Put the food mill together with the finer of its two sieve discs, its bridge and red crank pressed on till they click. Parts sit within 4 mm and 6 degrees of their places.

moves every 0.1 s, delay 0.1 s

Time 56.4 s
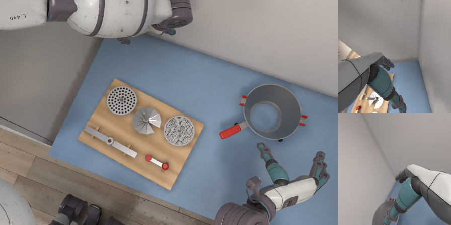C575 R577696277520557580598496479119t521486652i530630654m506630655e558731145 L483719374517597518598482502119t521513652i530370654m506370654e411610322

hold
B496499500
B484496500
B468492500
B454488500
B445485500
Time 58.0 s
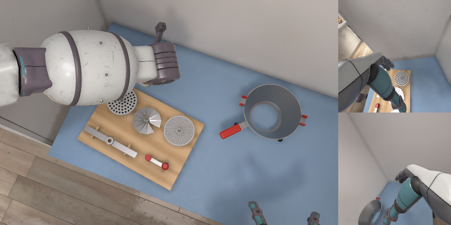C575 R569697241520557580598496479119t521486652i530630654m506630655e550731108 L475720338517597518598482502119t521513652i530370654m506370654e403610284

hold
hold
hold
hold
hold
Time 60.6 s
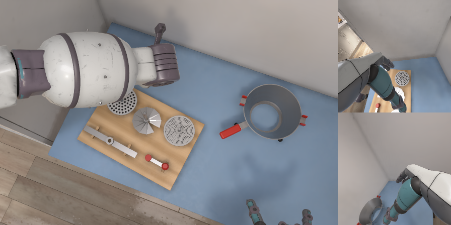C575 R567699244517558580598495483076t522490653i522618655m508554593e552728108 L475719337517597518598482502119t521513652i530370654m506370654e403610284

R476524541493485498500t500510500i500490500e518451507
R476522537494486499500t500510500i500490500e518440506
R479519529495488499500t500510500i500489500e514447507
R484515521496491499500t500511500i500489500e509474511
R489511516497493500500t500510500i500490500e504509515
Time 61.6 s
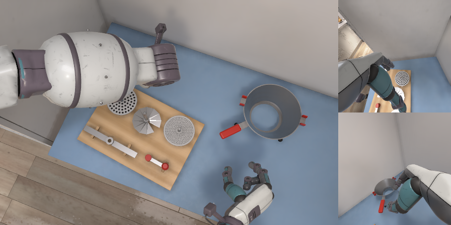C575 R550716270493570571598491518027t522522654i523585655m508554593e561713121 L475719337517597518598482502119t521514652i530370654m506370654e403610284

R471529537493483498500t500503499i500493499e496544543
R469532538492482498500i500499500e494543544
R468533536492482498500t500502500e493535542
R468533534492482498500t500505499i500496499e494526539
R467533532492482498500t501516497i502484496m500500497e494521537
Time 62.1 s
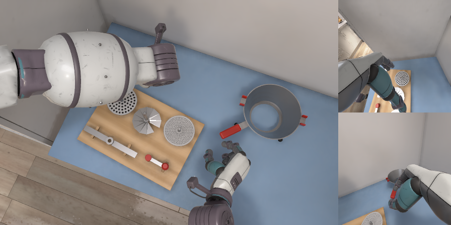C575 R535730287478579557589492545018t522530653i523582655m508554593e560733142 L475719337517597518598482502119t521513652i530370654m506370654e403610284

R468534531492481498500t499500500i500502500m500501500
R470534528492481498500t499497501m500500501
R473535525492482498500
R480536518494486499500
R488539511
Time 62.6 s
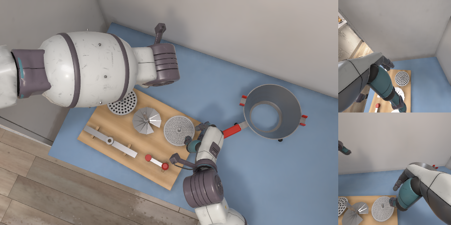C575 R517750302465588533567499574014t521534653i523582655m508554593e556744162 L475719337517597518598482502119t521513652i530370654m506370654e403610284

R495536504499498500500
R498529501
R501517499e499503494
R501508499
hold
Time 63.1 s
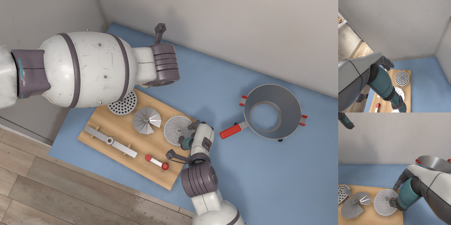C575 R515764304464588530564500577015t521533653i523582655m508554593e554748160 L475719337517597518598482502119t521513652i530370654m506370654e403610284

hold
R497509505
R494519510
R492524512
R493521510
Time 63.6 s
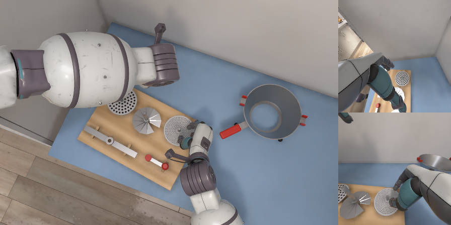C575 R514767305464588530564500577015t521533653i523582655m508554593e552750162 L475719337517597518598482502119t521513652i530370654m506370654e403610284

R492519508
R493517506
R493515506501500500500
R495513505
R496509503
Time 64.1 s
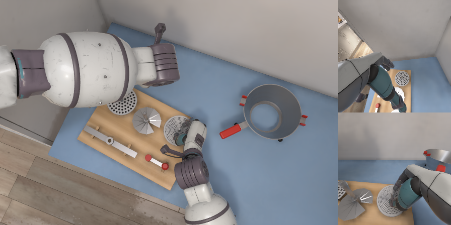C575 R511777310464588530564500577015t521533653i523582655m508554593e548756165 L475719337517597518598482502119t521513652i530370654m506370654e403610284

hold
hold
Rt501501500i500499500
Rt500505500i500496500
hold
Ri500496500
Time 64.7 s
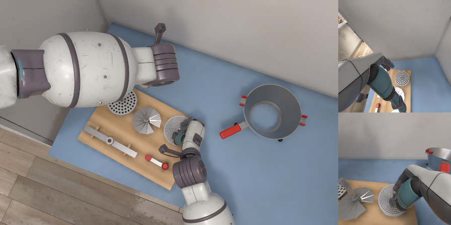C575 R510779310464588530564500577011t521536653i523580655m508554593e547757165 L475719337517597518598482502119t521513652i530370654m506370654e403610284

Rt500503500i500496500
Rt500503500i500496500
Rt500503500i500495500
Rt500503500i501495500
Rt500503500i501495500
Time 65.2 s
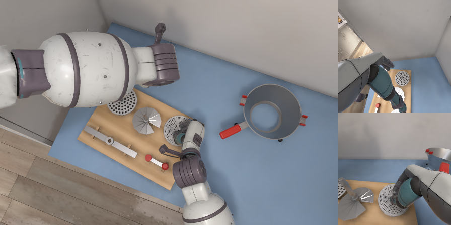C575 R510779310464588530564500577003t521541653i524574655m508554593e547757165 L475719337517597518598482502119t521513652i530370654m506370654e403610284

Rt500503500i500499500
Rt500501500i500498499
Rt501504499i501494498m500500498
Rt501509497i502489496m500499496
Rt501510497i502488496
Rt501510497m500500496
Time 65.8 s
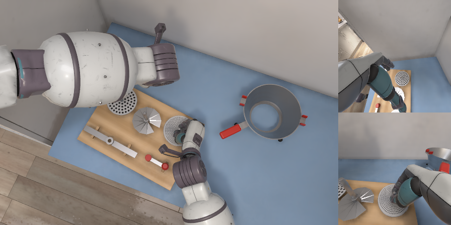C575 R510779310464588530564500577000t522543653i525571654m508554590e547757165 L475719337517597518598482502119t521513652i530370654m506370654e403610284

Rm500500496
Rm500500496
Rm500500496
hold
Rm500500496
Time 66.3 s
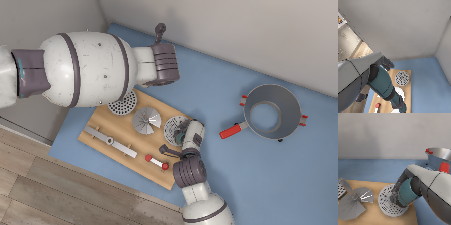C575 R510779310464588530564500577000t522543653i524570654m508554584e547757165 L475719337517597518598482502119t521513652i530370654m506370654e403610284

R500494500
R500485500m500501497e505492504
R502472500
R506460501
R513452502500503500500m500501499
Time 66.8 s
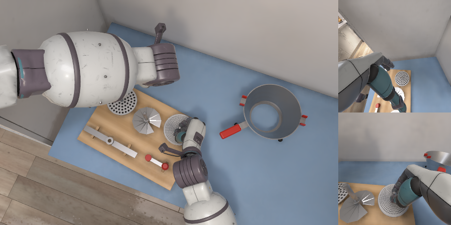C575 R510769311464588531564500577000t521543653i524570654m508555580e549753167 L475719337517597518598482502119t521513652i530370654m506370654e403610284

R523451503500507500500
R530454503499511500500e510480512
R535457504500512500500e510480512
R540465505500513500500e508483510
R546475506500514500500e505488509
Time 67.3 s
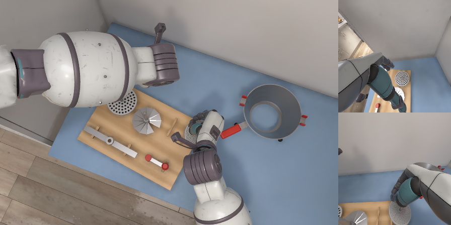C575 R526747312469588537577500564000t522548651i525564653m508556579e554745173 L474719337517597518598482502119t521513652i530370654m506370654e403610284

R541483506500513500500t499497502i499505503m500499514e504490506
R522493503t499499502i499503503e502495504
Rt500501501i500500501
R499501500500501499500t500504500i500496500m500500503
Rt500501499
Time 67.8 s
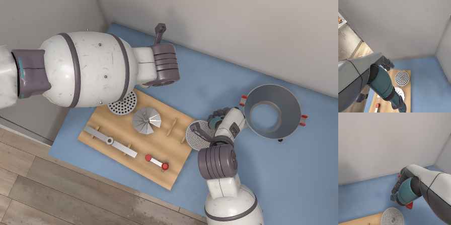C575 R537743314474588540583500555000t521548653i525567655m508555593e555742174 L475719337517597518598482502119t521513652i530370654m506370654e403610284

Rt500505498i501493498m500500498
R499501498500502501500t500506498m500500497
R495503492500508502500t500500499i500501499m500500498
R491505487500514503500t500491500i498512500m500500501
R488506484500517503500t500486501i498517500m500500502
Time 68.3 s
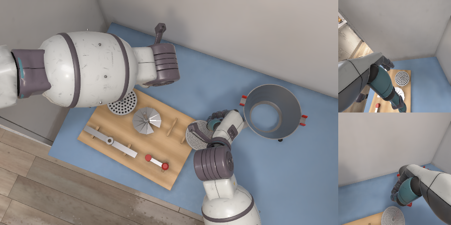C575 R536743312475587542587501549000t521548652i525566655m509554591e555743174 L475719337517597518598482502119t521513652i530370654m506370654e403610284

R487507483499518503500t500487501m500500502
R488508482499518503500
R488509483499519504500
R489509485499519504500e491511511
R490509487499518504500
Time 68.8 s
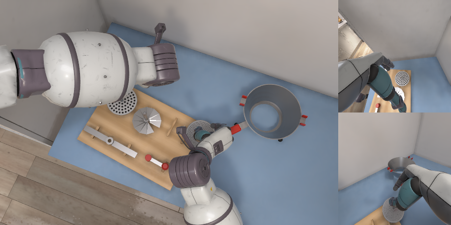C575 R530747304484586549598508519014t521534653i523582655m509554593e551750175 L475719337517597518598482502119t521514652i530370654m506370654e403610284

R492512488498518503500
R493515489498518503500
R493520490498518504500
R495525492499519504500e488513508
R498529495499519504500e501497506
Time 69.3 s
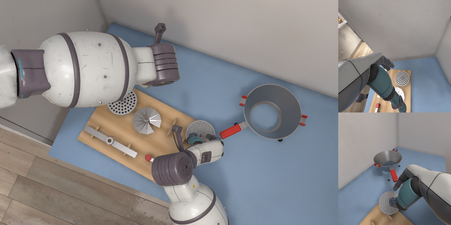C575 R526756298495585552598515484015t521533653i523582655m509554593e544758181 L475719337517597518598482502119t521513652i530370654m506370654e403610284

R500529497499518503500e515477505
R502525497499515503500e519470505
R502518497499511502500e515475504
R501510498499506502500e508487503
hold
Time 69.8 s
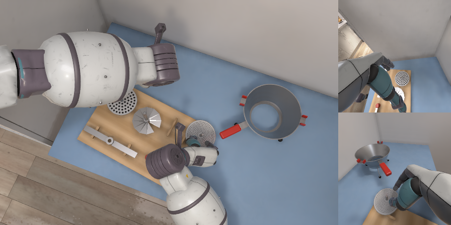C575 R527767297504586552591519463015t521533653i523582655m509554593e549749183 L475719337517597518598482502119t521513652i530370654m506370654e403610284

hold
hold
R502509505
R505518510499500500500
R506524513
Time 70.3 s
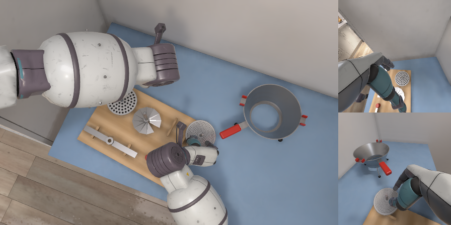C575 R528769298503586551591519462015t521533653i523582655m509554593e550748183 L475719337517597518598482502119t521513652i530370654m506370654e403610284

R505521513
R503518511e497503502
R502515509
R501514509
R501514508
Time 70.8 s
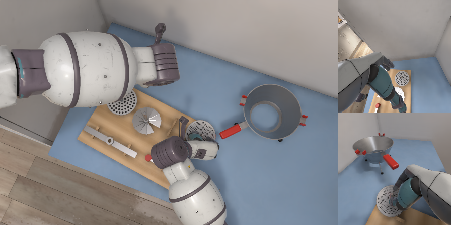C575 R530779304503586550590519462015t521533653i523582655m509554593e547752185 L475719337517597518598482502119t521513652i530370654m506370654e403610284

R500508505
R500503502
hold
Rt500502500i500499500
Rt500506500i500495500
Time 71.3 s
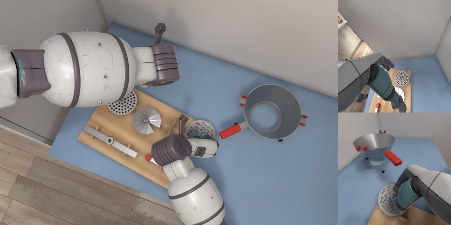C575 R530781305503586551591519462015t521534653i523582655m509554593e546753186 L475719337517597518598482502119t521513652i530370654m506370654e403610284

hold
Rt500505500i501495500
Rt500504500i501495500
Rt500504500i501495500
Rt500504500i500495500
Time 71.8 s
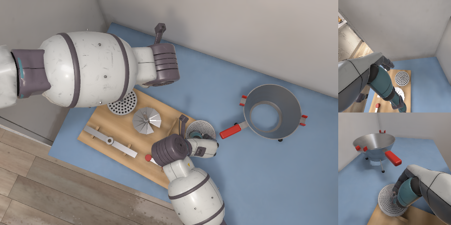C575 R530781305503586551591519462003t522541653i524574655m509554593e546753186 L475719337517597518598482502119t521513652i530370654m506370654e403610284

Rt500504500i500495500
Rt500501500i500499500
Rt500504498i501495498m500500499
Rt501509497i502491497m500499496
Rt501511496i502488496
Rt501511497m500500496
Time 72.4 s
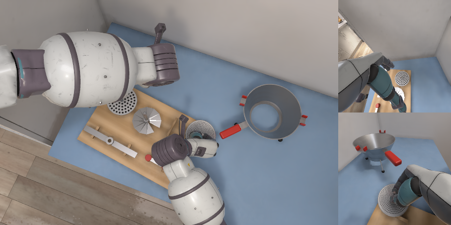C575 R530781305503586551591519462000t522544653i525571655m509554590e546753186 L475719337517597518598482502119t521513652i530370654m506370654e403610284

Rm500500496
Rm500500496
Rm500500496
hold
Rm500500496
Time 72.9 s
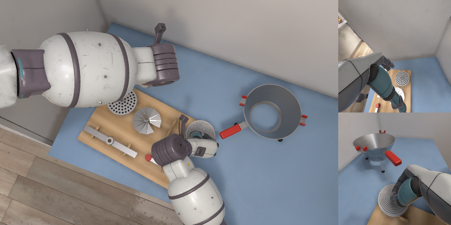C575 R530781305503586551590519462000t521544653i524571655m509554584e546753186 L475719337517597518598482502119t521513652i530370654m506370654e403610284

R499495500
R498487500500499499500m500501497
R493478503498497496500e503490512
R485471506496494491500e502485523
R481467508495492489500m500501498e503479528
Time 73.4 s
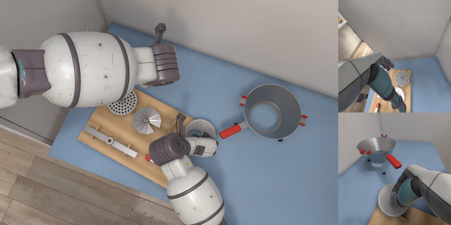C575 R528776306505587549592515464000t521544653i524571655m509555580e547751188 L475719337517597518598482502119t521513652i530370654m506370654e403610284

R482467508495491490500e511464527
R487466506496491492500e519449523
R493458503498491495500e519451513
R500449500499490498500e516462502
R508446501500489501500e515469493
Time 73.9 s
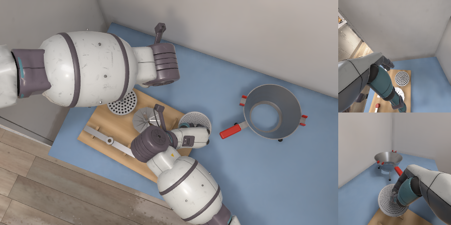C575 R522757309511588545598499478000t521544653i524571655m509556578e553733199 L475719337517597518598482502119t521513652i530370654m506370654e403610284

R518451503500489501500e516472487
R534466506500492501500e515477481
R547482509e513484478
R554494510500498500500e511489477
R555497510e510490479
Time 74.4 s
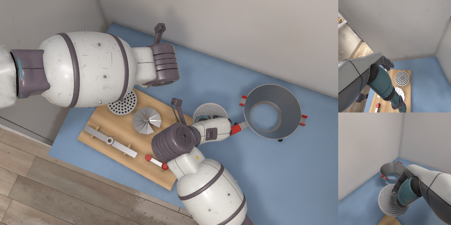C575 R536740311504589545600500491000t521544653i524571655m509556578e560720193 L475719337517597518598482502119t521513652i530370654m506370654e403610284

R555499510501498500500e508492480
R555500510e507493482
R556502510501499500500e505494486
R556504510501499500500t503511497e504496488
R556504510501498500500e503497490
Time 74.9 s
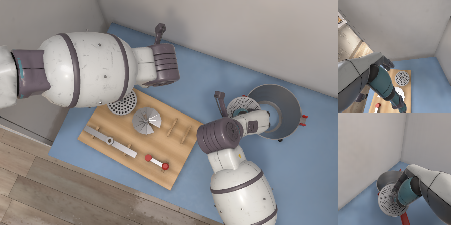C575 R564739316503589545600500494000t521544653i524571655m509556578e563716185 L475719337517597518598482502119t521513652i530370654m506370654e403610284

R554505510e502498494
R548509508501499499500e501500496
R539513507e501500496
R524517504e500503497
R510518501
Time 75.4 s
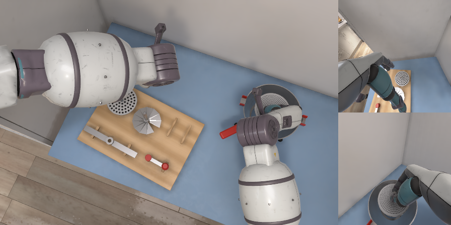C575 R587744320501589545600500497000t521544653i524571655m509556578e564714182 L475719337517597518598482502119t521513652i530370654m506370654e403610284

R502513500
hold
hold
hold
hold
R500511500
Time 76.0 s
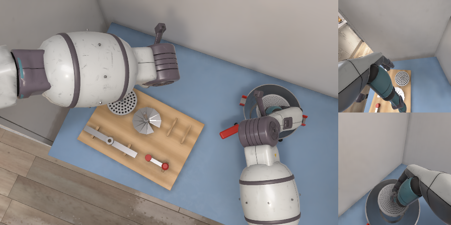C575 R589748321502589546600500496000t521544653i524571655m509556578e564716182 L475719337517597518598482502119t521513652i530370654m506370654e403610284

R500523501501500500500
R500533501
R500535501
R499533500e497510498
R499530500e498508498
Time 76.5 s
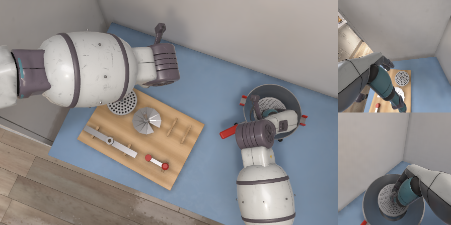C575 R589761321502589546600500497000t521544653i524571655m509556578e562722181 L475719337517597518598482502119t521513652i530370654m506370654e403610284

R500521500
R499517499500500501500
R500510500
R500510500
hold
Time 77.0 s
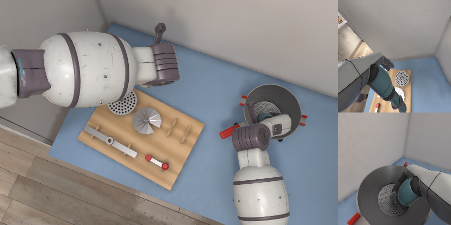C575 R588770321501588547600500497000t521544653i524571655m509556578e562724180 L475719337517597518598482502119t521514652i530370654m506370654e403610284

hold
R500501499
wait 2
Rt502505498i501494498
R500500500t499500500i500499500
Rt500499500i500501500
hold
Rt500499500i500501500
Ri500501500
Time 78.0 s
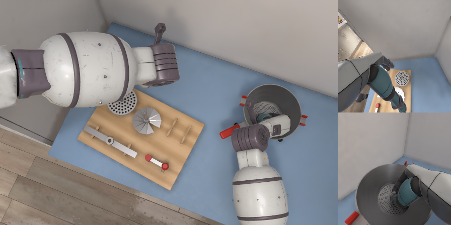C575 R588772321501588547600500497002t521542653i524573655m509556578e562725180 L475719337517597518598482502119t521513652i530370654m506370654e403610284

Rt500495500i499505500m500500501
Rt500495500i499506500m500500502
Rm500498509
Rm500499506
Rm500499508
R500498500t500499500m500500507
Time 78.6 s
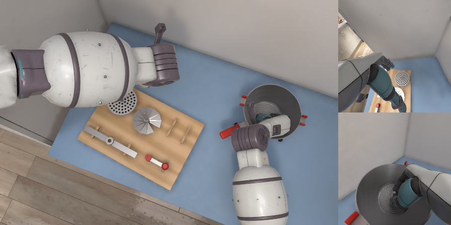C575 R588772321501588547600500497009t521537653i523579655m509554585e562725180 L475719337517597518598482502119t521513652i530370654m506370654e403610284

R500488500t500495500i499504499m500500506
R500476500
R500460500i499503500e505484500
R498451500500499500500e506480501
R490447499501498500500e505481502
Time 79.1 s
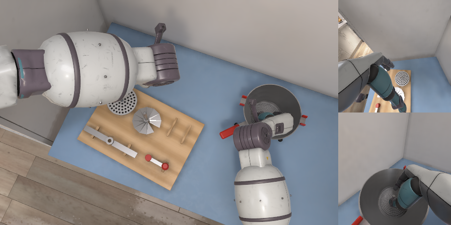C575 R588763321501588547600500496016t521533653i523583654m509554592e563722180 L475719337517597518598482502119t521514652i530370654m506370654e403610284

R479453497501497501500e504485499
R465468496502495501500e503492495
R454484494502492501500e503497491
R446497493503491501500e502502488
R445499493503491501500
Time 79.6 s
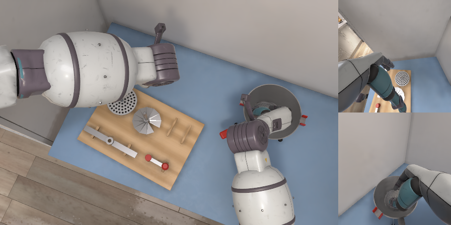C575 R575743320498587550600501503016t521533653i523583655m509554592e565716179 L474719337517597518598482502119t521513652i530370654m506370654e403610284

R445502493503491501500
R445503494503490502500
R445504494503490502500e499506496
R445503493503491502500e499505498
R445504493503491502500e498506500
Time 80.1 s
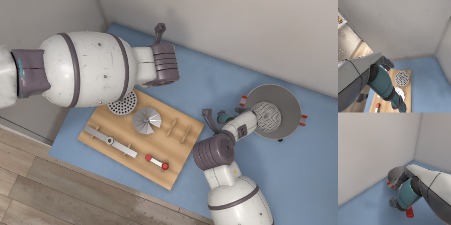C575 R547743317488584553598501519016t521533653i523583655m509554592e564719175 L475719337517597518598482502119t521513652i530370654m506370654e403610284

R445505493503491502500e497509502
R445504494504490501500e496510504
R445504494504490501500e495511506
R445504494503491501500e495511508
R445505493503491502500e494512510
